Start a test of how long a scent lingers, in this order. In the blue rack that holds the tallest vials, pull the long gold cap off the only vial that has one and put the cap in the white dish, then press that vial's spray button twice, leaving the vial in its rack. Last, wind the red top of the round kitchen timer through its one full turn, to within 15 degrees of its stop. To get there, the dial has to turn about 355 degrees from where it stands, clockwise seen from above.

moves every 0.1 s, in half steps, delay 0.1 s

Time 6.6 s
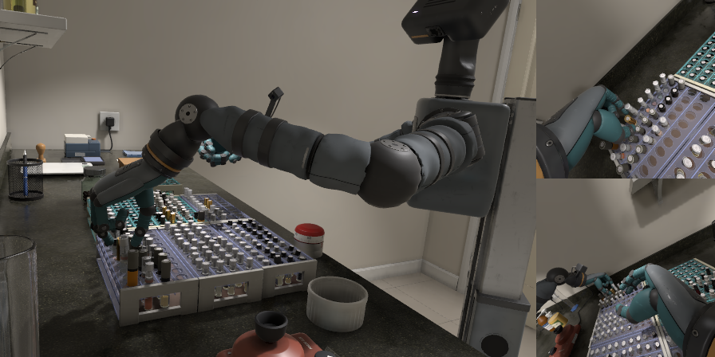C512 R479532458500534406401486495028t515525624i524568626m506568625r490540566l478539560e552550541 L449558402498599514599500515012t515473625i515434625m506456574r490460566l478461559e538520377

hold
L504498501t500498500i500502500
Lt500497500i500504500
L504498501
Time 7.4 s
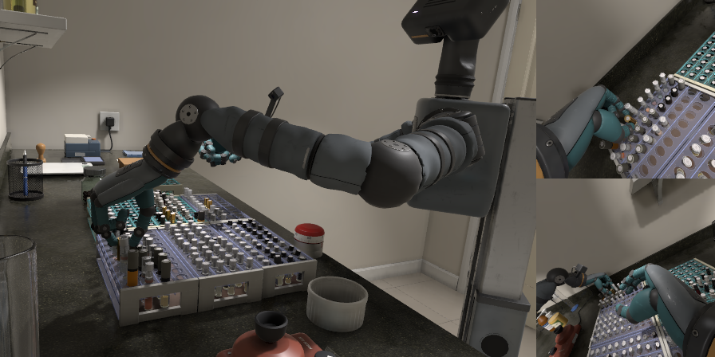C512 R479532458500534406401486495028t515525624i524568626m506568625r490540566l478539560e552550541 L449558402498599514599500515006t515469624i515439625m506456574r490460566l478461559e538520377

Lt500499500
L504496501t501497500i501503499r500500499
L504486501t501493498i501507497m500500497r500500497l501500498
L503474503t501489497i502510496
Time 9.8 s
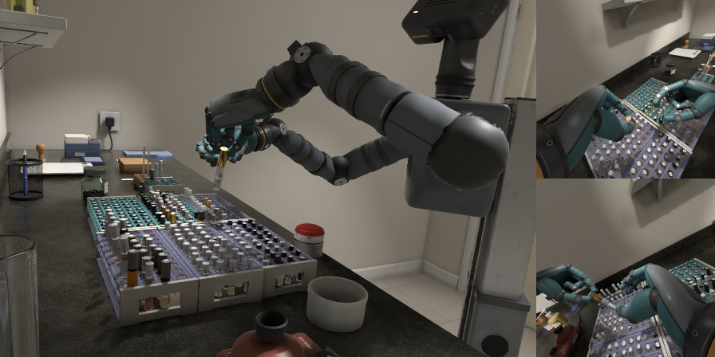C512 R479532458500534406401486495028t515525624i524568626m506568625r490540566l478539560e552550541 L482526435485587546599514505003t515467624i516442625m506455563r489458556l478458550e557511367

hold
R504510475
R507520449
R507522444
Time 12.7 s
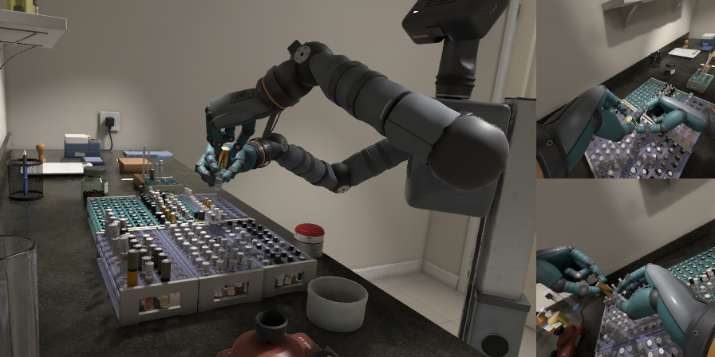C512 R480539442500533405401486495007t517533624i530555626m506555624r490540561l479539555e551552530 L482526435485587547599514505003t516468624i516444625m506455563r489458556l478458550e557511367

Lt501484495i502511496m500500501l500500501
Ri497480491r500501497l500501498 Lt502475490i504522490r500500501l501500501
Lt503469486i506530485
R503500503 L504496501i506530484
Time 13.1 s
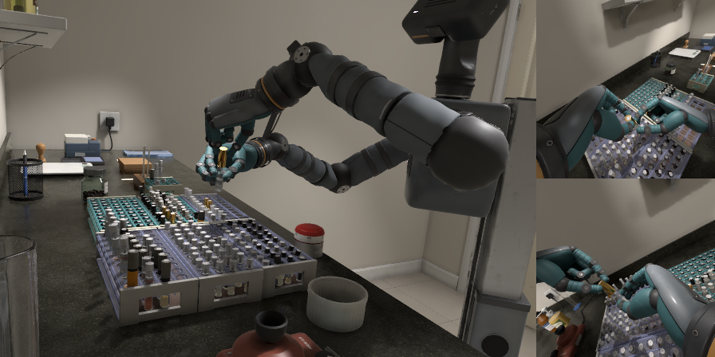C512 R480538441500532405401486495007t515534624i520557626m504555624r490540558l479540553e551552530 L482526435485587546599514505002t516465624i517442625m507455563r490457557l478458551e556511367

R502502504t503533485r500501499l500501499 L503492500t503469486i506532483r500500499
R502504504 L504490498m500500499
R502508504 L504488498
Ri499479491r500501499l500501499 L504486498
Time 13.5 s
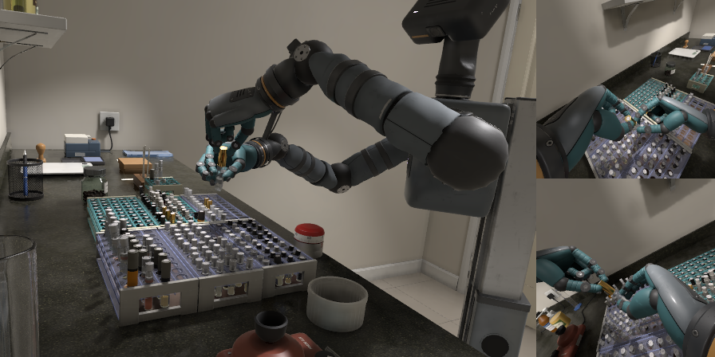C512 R480538441501532405401486495007t515534624i520557626m504555624r490541557l478541552e551553530 L482525435486587546599514505001t515465624i516443625m507455563r490457556l479458551e556511367

R501510506 L504486498
Rt500532485m501489495r499501499 L504484495
L505482494
R503508505t501529486i492483493m500488494r499501499 L505478494
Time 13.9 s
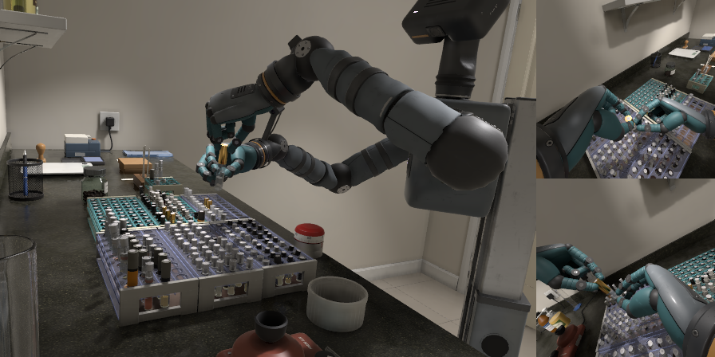C512 R480539442501532405401486495000t518538623i528553625m505553623r490542556l478542551e551553530 L482524434486587546599513505001t515465624i516443625m507455563r490457556l479458551e556511367

Rt503517492i495491496 L508480496
Rt499489505i498504502m501504503r500498510l501497509 L507478495
Rt499492505m502502504 L507478495
Rt500494504 L505480497
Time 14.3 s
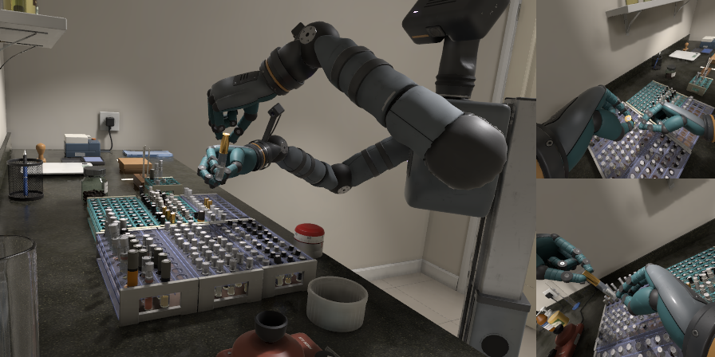C512 R480540442500532405401486495000t515547621i525549625m505550623r490541560l479540555e552553530 L483518432485587546599514505001t515465624i516443625m507455563r490457556l479458551e556511367

Rm501500501l500500502 L505484497
Rt500497501i499497499m500500499r500500499l500500499 L506490499
Rm499500499r500500497l500500497
Rm499500500
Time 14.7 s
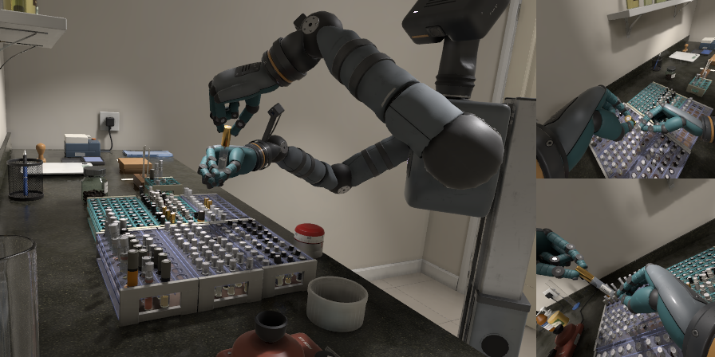C512 R480540442500532405401486495000t516547622i524552626m506551625r490540566l478539559e551553530 L483516432485587546599514505001t515465624i516443625m507455563r490457556l479458551e555511368

Ri500497499l501500498
R504496508t500493501i500502500m500504501l501500500
R504492514498500499500t500485501i501510501m500511501r500500502l501500501
R503484518t500480502i500515501m500516501l500500502
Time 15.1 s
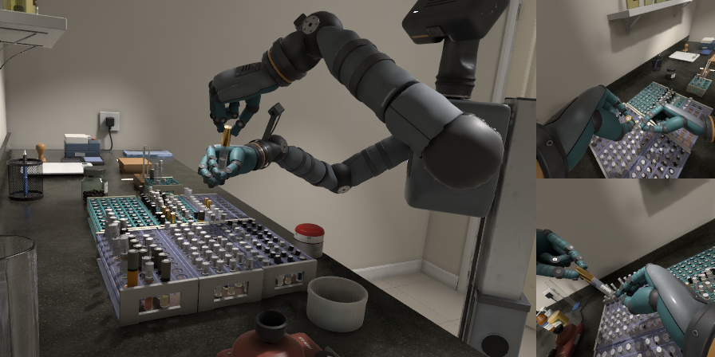C512 R480540443500532405401486495000t515546622i525552626m505552625r490540563l479539557e552553531 L483516432485587546599514505001t515465624i516443625m507455563r490457556l479458551e555511368

R505476517497500497500t500483502i501514501m500514501
R508468506497500497500t500491501i499508500r500500502l500500502
R511462493497500497500i499503499m500503500
R509462482497500497500 L503498500t504469485i506530484r500499499
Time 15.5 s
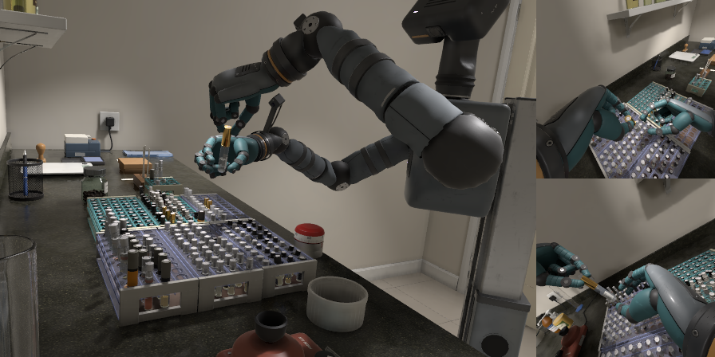C512 R481534445501530405401488495025t515527624i525567626m505567626r490540566l479539559e551552533 L483516432485587546599514505001t515465624i516443625m507455563r490457556l479458551e555511368

R510468478497500497500m501499499
R509480476497500497500t500501501i500499500e489484488
R506494477e489484494
R504502483498500499500t500501500e492488494
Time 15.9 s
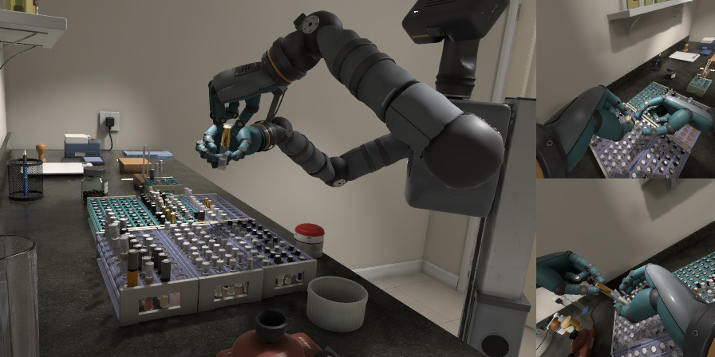C512 R482528440502528404401490495025t515526624i524567626m506567625r490540566l479539560e549549530 L483516431485587546599514505001t515465624i516443625m507455563r490457556l479458551e555511368

R503502490e495492496
R504500495e497494497
Re497496497
R504500501
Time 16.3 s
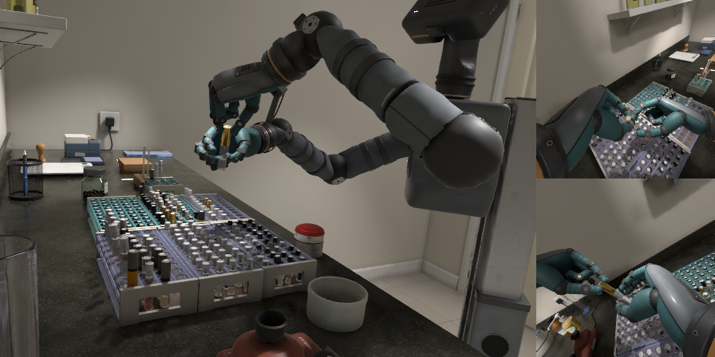C512 R482529437502528404401490495024t515527624i524566626m506567625r490540566l479539560e547547530 L483516432485587546599514505001t515465624i516443625m507455563r490457556l479458551e555511368

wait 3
Rt500504500i500494500m500495500
hold
Ri500494500
Rt499504500i500494500m500495500
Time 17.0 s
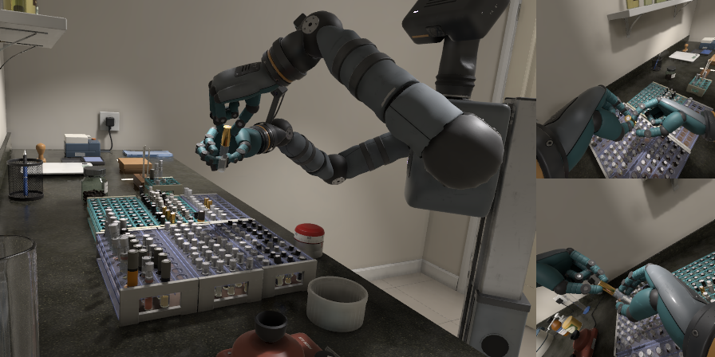C512 R482529437502528404401490495020t516529624i524563626m506565625r490540566l479539560e547547530 L483516432485587546599514505001t515465624i516443625m507455563r490457556l479458551e555511368

Ri500494499m500495500
Rt500504500i500497499
Rt500499500i499499499m500495500
Rt501507498i498495499m500497499
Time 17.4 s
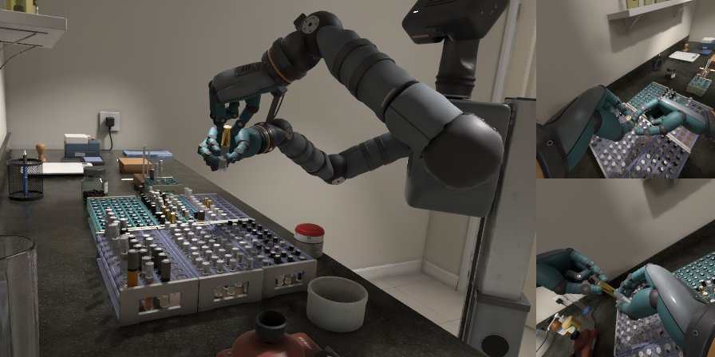C512 R482529437502528404401490495012t515532625i525558626m506559625r490540566l479539560e547547530 L483516432485587546599514505001t515465624i516443625m507455563r490457556l479458551e555511368

Rt502524491i497486495m499490495r500501498l500500498
Rt505539481i496480491m499484490r500500497l501500497
Rt505542477i495477489m498481488
Rt505542477r500500497l501501497
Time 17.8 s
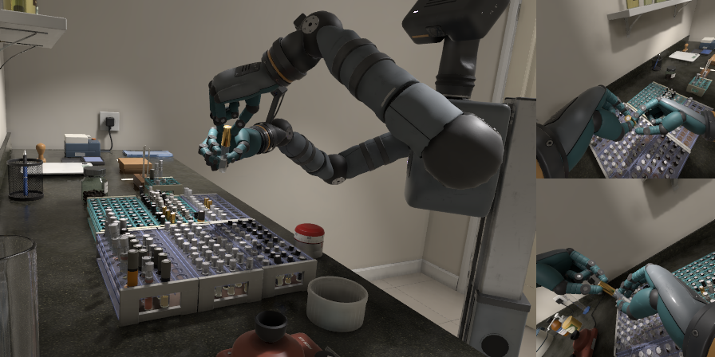C512 R482529437502528404401490495009t515533624i524557626m506557625r490540565l479539559e547547530 L483516432485587546599514505001t515465624i516443625m507455563r490457556l479458551e555511368

Rr500500497
Rt505541477m496481489l500500498 Lt505469485
Rr500500497l500500498
Lt503482494i503518493
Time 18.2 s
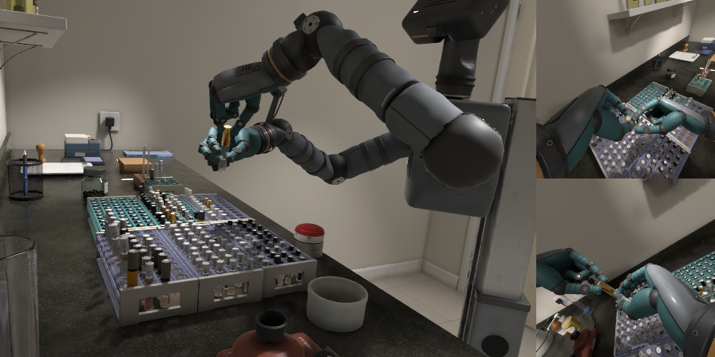C512 R482529437502528404401491496008t516534624i526556626m508557625r490540561l479540555e547547530 L483516432485587546599514505001t515465624i516443625m507455563r490457556l479458551e555511368

Rr500501497l500501498 Lt500498500i500502500
Lt500501500i500499500
Rr500501498l500501498 Lt499501500i499499500
Lt500501499i500498499
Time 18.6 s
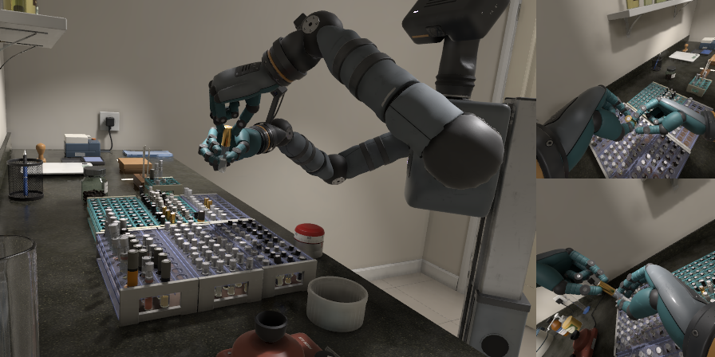C512 R482529437502528404401491495008t515534624i526556626m506557625r490541558l478540553e547547530 L483516431485587546599514505004t515467624i516442626m507455563r490457556l479458551e555511368

Lt500501499i500498499
Rr500501499l500501499 Lt500502499i500496499
Lt500502499i500497500
Lt500502500
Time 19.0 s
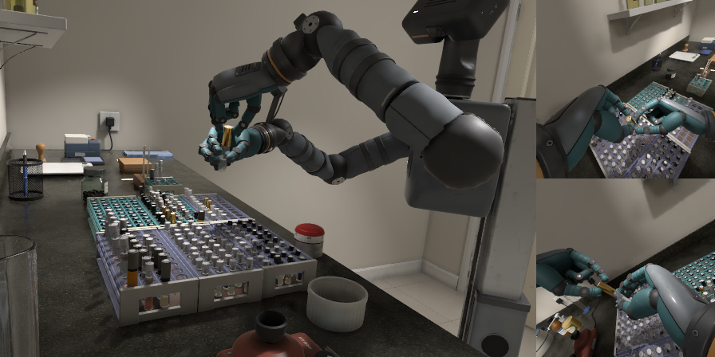C512 R482529437502528404401491495008t515534624i526556626m506557625r490541557l478541552e547547530 L483516431485587546599514505007t515469624i516440625m507455563r490457556l479458551e555511368

Rr500501499 Lt500501500
L503500503t500499500
L503502503t500499500
L503504503
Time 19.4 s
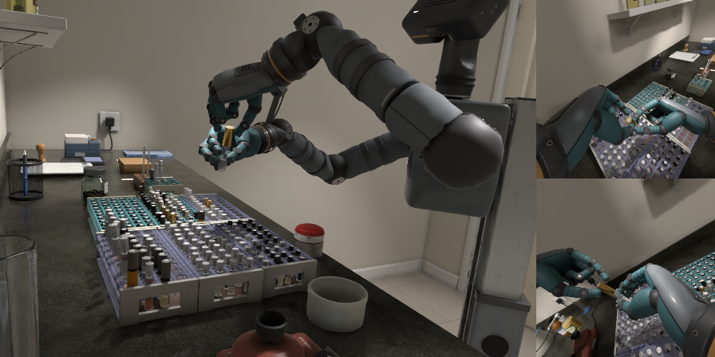C512 R482529437502528404401490495007t514534624i525556625m506557625r490542556l478542551e547547530 L483516432485587546599514505010t515472623i516437625m507455563r490457556l479458551e555511368

L503502503
hold
hold
Lt500497501i499503501m500501512r500503510l500503508
hold
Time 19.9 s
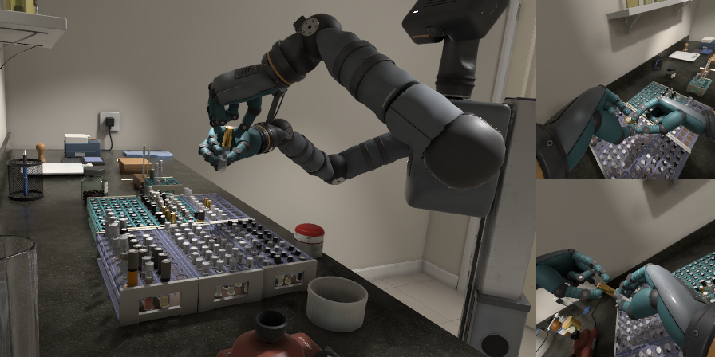C512 R482529437502528404401490495007t514534624i525556625m506557625r490543556l478542551e547547530 L483516432485587546599514505010t515471624i516437625m507455563r490457556l479458551e556511368

Lt500497501i500504500
Lt500502500i501507500
Li501507500
Rt508541477i493477489
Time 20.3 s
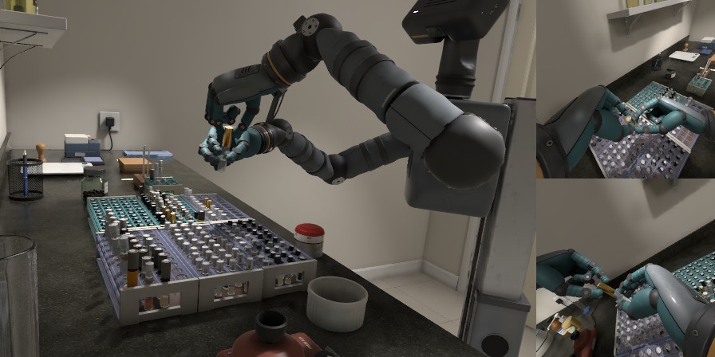C512 R482529437502528404401491495007t514534624i525556625m506557625r490543556l478542551e547547530 L483516432485587546599514505006t515471625i516442626m507456574r490460566l478461559e556511368

Lt501492498i501508497
Lt503474492i504522490m500500497r500500498l501499498
Lt505460482i508534479r500500497
Lt506456477i509539473m500500497l501499497
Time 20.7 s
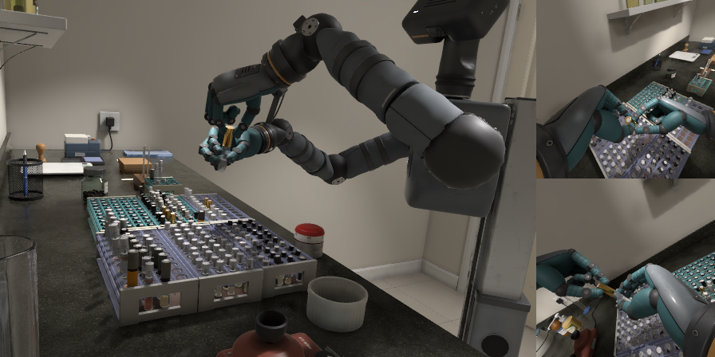C512 R482529437502528404401490495007t514534624i525556626m506557625r490543556l478542551e547547530 L483516432485587546599514505004t515470624i516446626m507456574r490460566l478461559e556511368

Li509540472m500500497r500500497
Li509540473m500500497r500500497l501500498
Lm500500497l500500498
Li509541472m500500497r500500497l500500498
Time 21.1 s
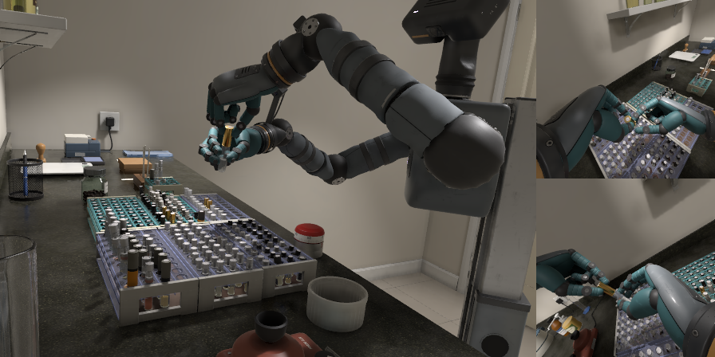C512 R482529437502528404401490495008t515534624i525556626m506557625r490543556l478542551e547547530 L483516432485587546599514505001t514467624i516445626m507456569r490460561l479460556e556511368

hold
Lt507460479m500500497r500499497l500499498
R503500503e497494503
R503502503e497490507 L504496501m500500497r500499498l500499498
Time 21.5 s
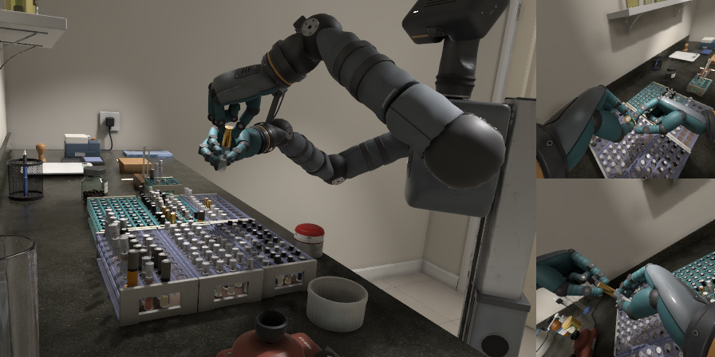C512 R482529437502528404401490495008t515534624i525556626m506557625r490543556l478542551e547547530 L483516432485587546599514505001t514467624i516445626m507456567r490460559l479460554e556511368

R503504503e495488509 L504494501
R502504504e497492507 L503492500
R502506504e497496503 L503490500m500499498r500499499l500499499
R502508504 L504490498
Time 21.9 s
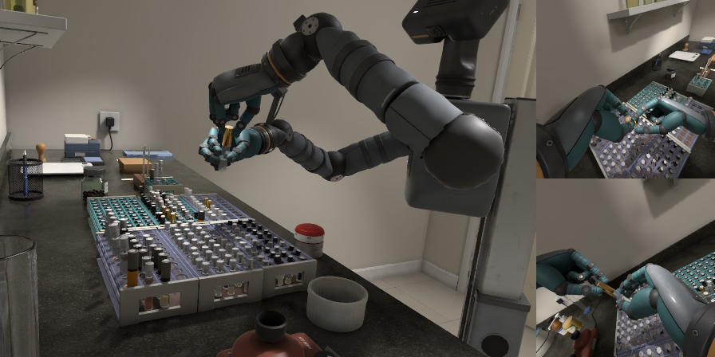C512 R482529437502527404401490495008t516534624i525556626m506557625r490543556l478542551e547545532 L483516432485587546599514505001t514467624i516445626m507456564r490459557l478459552e555511368

R501510506 L504488498
R501512506 L504488498
R499516507 L504486498
L504486498
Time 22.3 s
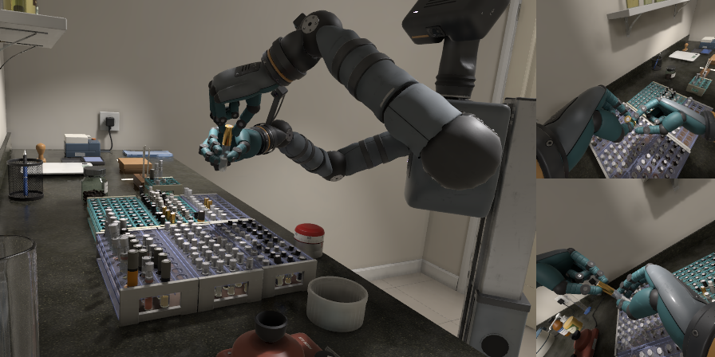C512 R482529437502527404401490495008t516534624i525556626m506557625r490543556l478542551e547545532 L483516431486587546599514505002t514467624i516445626m507455562r490458556l478458551e555511368

hold
R504500501
hold
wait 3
L503500503
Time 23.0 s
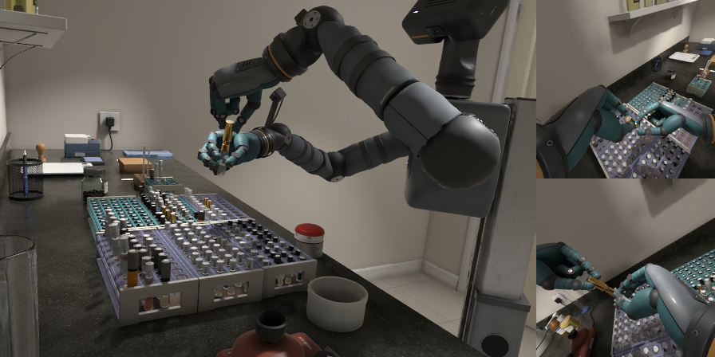C512 R482531438502528404401490495008t516534624i525556626m506557625r490543556l478542551e547546532 L484514431485587546599514505002t514467624i516445626m507455562r490458556l478458551e555511368

hold
Lt508459478r499499499
Rt506541478i493476488
hold
Rt505539479i494477488 Lt508461480i509540474
R503504503t505537481i494478489m499482490 Lt507463481i508538476
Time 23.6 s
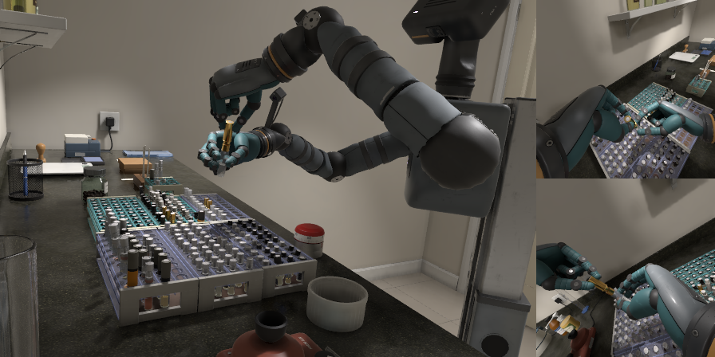C512 R482531438502528404401490495008t515534624i525556626m506557625r490543556l478542551e547546532 L484514431485587546599514505002t514467624i516445626m507455562r489457556l478458551e555511368

R503512505t505536482i494479490m499483490 Lt507464483i508536478
R501520508t506535483 Lt507465484i508535479
R501522508t506534484i496480491m500483491 Lt506466484i507534480
R501520508t505534484m501484491
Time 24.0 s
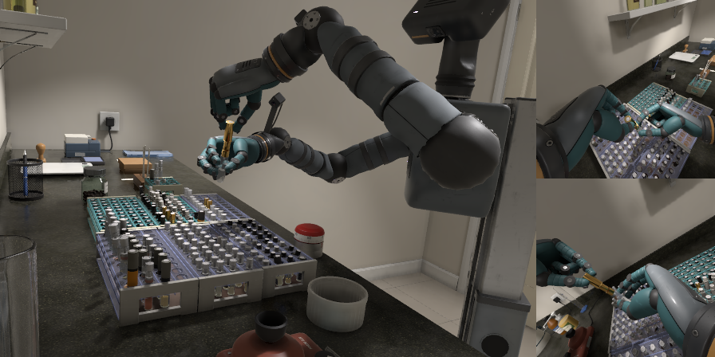C512 R481535439502528404401490495008t516533624i527555626m504557625r490543556l478542551e548547533 L484514431485587546599514505002t516468624i516445626m507455562r489457556l478458551e555511368

R502518507t504534484 Lt504466485i507533481
R503510505m495486492 Lt504467485
R503504503t504533485i494482492
hold
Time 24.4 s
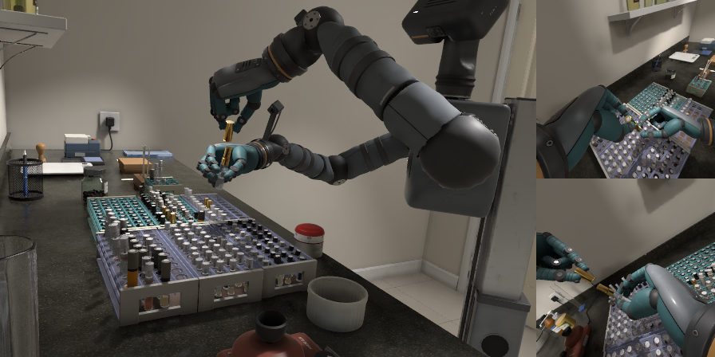C512 R481538440502528404401490495008t515533624i525555626m507557625r490543556l478542551e549548534 L484514431485587546599514505002t516468624i516445626m507455562r489457556l478458551e555511368

hold
hold
L516502493498504499500
Rt504527489i498483493m501488494 L532504482496506499500t504472489i506528485
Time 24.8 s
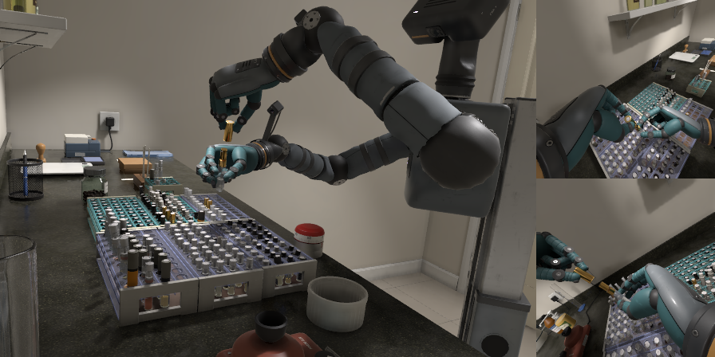C512 R481538440502528404401490495008t515534624i523557626m504557624r490543556l478542551e549548534 L484514431486587546599514505002t516468624i516445626m507455562r489457556l478458551e555511368

Rt504524491i498485494m501490495 L544504474496510499500t504476491i505525488
Rt503521492i498486494m501491496 L552506470496514499500t503479493i504522490
Rt503520494i497488495m500492497 L565508460493516497500t503480493i504520491
R503498503t503518494m500493497 L579510450490520497500t502481494i503519492
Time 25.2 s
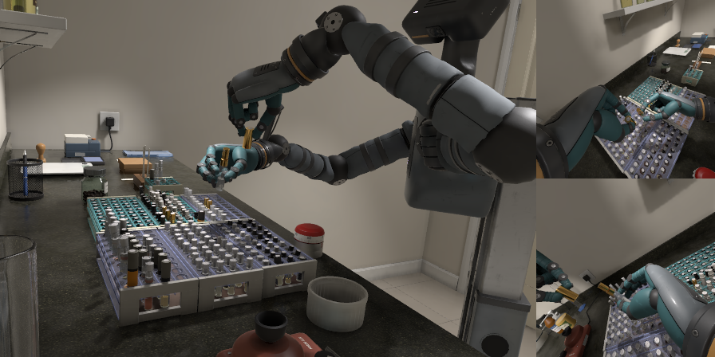C512 R481538440502528404401490495008t515533624i524556626m506557624r490543556l478542551e549548534 L492516425489589545599513498003t516468624i516445626m507455562r489457556l478458551e567508365

Rt503518494i497490496 L585510445490522497500t502482495i503518493
Rt503517494m500494497 L586510444490522497500t502483495i502517493e586514505
L586512444488524498500t504485495i497517492e575526509
Rt502516495i498490496 L585518445488524498500t506485495i501517493e570532512
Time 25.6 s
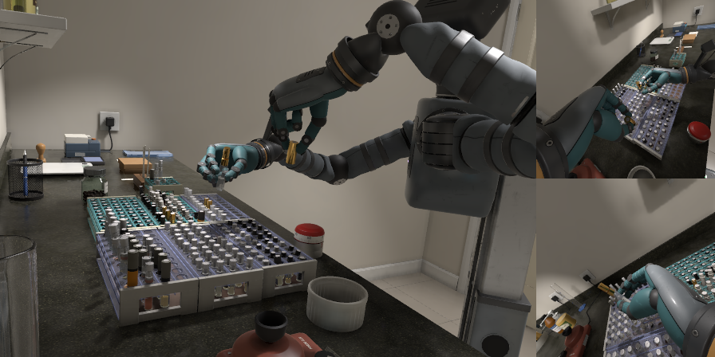C512 R481538440502528404401490495009t515532624i524556626m506557625r490543556l478542551e549548534 L512519411498592538597510480003t513468624i519445626m507455562r489457556l478458551e589507364

L581534450488524498500
L573552454488524498500
Rt502516495 L553572466487524500500i500516493
Ri498491497m500495498 L534590481487524500500
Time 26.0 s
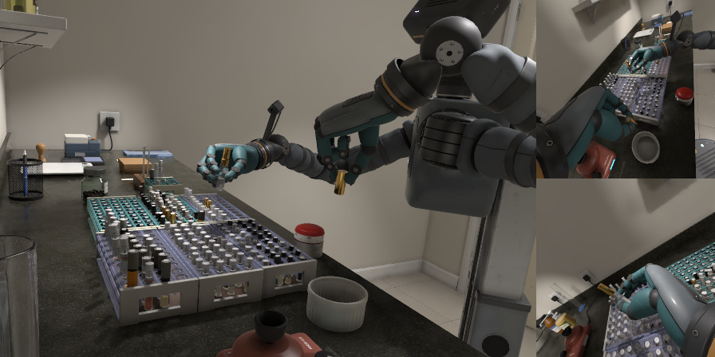C512 R481538440502528404401490495009t514532624i524556626m506557625r490543556l478542551e549548534 L529528400504595530592508462003t516469624i520445626m507455562r489457556l478458551e605515368

L515594494487522500500
L506588499490518500500i501515494
L503572503494510501500
L503554503
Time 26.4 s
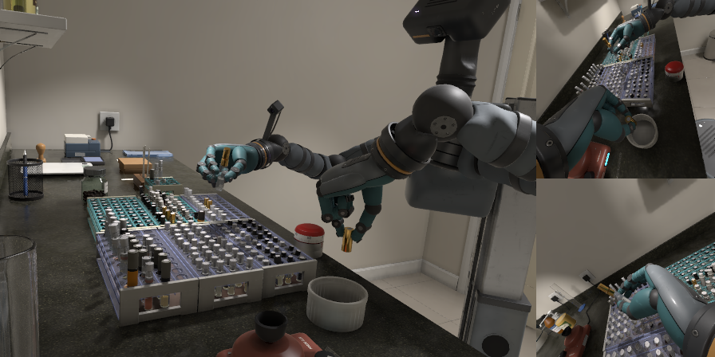C512 R481538440502528404401490495009t514532624i524556626m507557625r490543556l478542551e549548534 L532548398508597523585505448004t517469624i518445626m507455562r489457556l478458551e610520371

L504538501
L503526500
L502512501e497510500
hold
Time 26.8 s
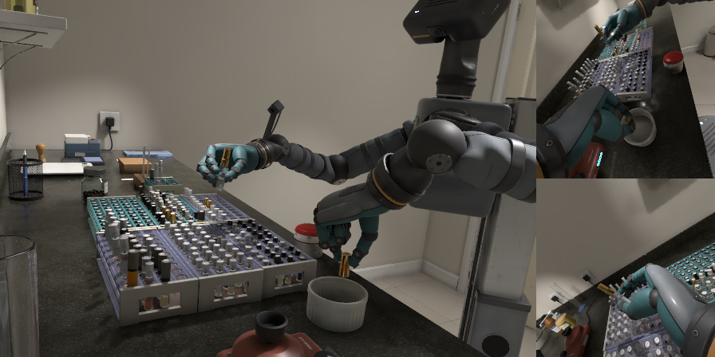C512 R481538440502528404401490495009t514532624i524556626m507557625r490543556l478542551e549548534 L532556398508597522585505448004t517469624i518445626m507455562r489457556l478458551e612522372

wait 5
L502498501
hold
hold
L502520504
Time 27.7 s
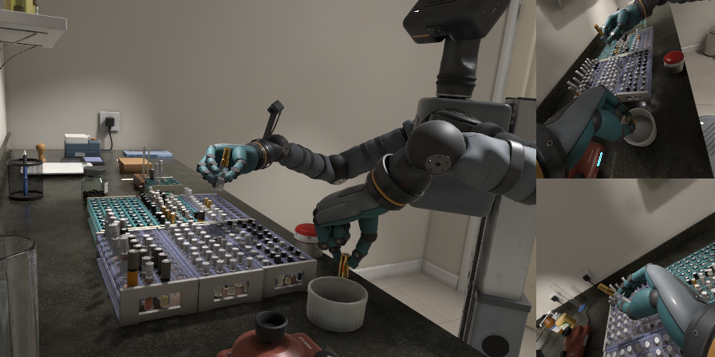C512 R481538440502528404401490495009t514532624i524556626m507557625r490543556l478542551e549548534 L532556398508597522585505448004t517469624i518445626m507455562r489457556l478458551e611523372

L502540507
L502542507
L502538504
L503534503
